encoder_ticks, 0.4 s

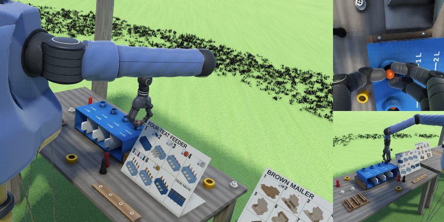R joints 87 43 -107 98 -71 -5 -2, 762 -276 176, 0 1 -100, -83 56 0, 6, tips 0 -16 158, 15 14 160, -15 10 160. Torso joints 885. Base. Camera -868 -838 1093, 88 23 -43, 31 -94 14
3038,2535,830,3157,1240,1993,2030,6,0,-16,158,15,14,160,-15,10,160,885,0,0,2048

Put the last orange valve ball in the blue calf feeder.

3039,2535,830,3158,1240,1993,2030,13,0,-21,159,15,18,160,-15,14,160,885,0,0,2048
